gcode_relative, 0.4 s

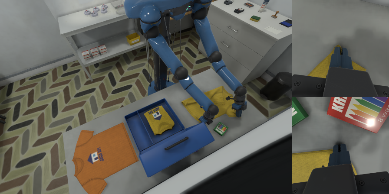R 698 -128 794, 0 -1 -100, -5 -100 1, 3. L 788 156 799, 48 -2 -88, -5 -100 0, 4. Base. Camera 875 -653 1823, -51 21 -83, 48 87 -8

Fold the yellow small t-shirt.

T1 G91 G1 X-11.4 Y1.6 Z10.3 A-0.1 B-4.8 C0.0 S0.0
T2 G91 G1 X-22.5 Y2.8 Z22.3 A0.0 B-2.1 C0.0 S5.7
